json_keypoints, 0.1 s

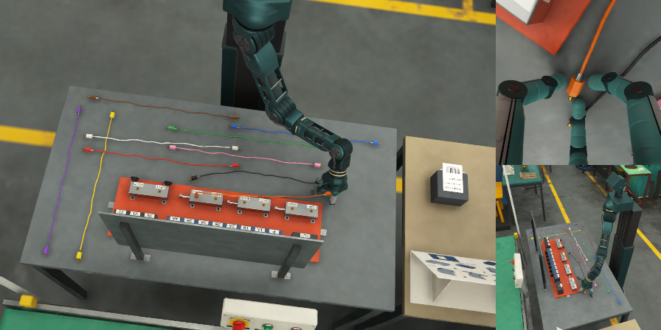R 380 358 15, 0 0 -100, -99 -14 0, 31, tips 0 -26 152, 20 11 152, -20 12 152. Base. Camera 1124 29 1927, -39 1 -92, -13 99 6
{"arm": {"points": [380.4, 358.1, 135.0, 405.8, 362.0, 15.0, 355.0, 354.9, 15.0], "thumb": [0.0, -25.6, 152.1], "index": [19.8, 11.4, 151.9], "middle": [-20.2, 11.6, 152.1]}, "base": [0.0, 0.0, 0.000]}

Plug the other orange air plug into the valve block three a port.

{"arm": {"points": [380.5, 358.4, 134.5, 397.6, 361.1, 14.5, 363.4, 356.3, 14.5], "thumb": [0.0, -16.7, 149.1], "index": [9.8, 5.4, 146.9], "middle": [-9.2, 5.7, 147.1]}}
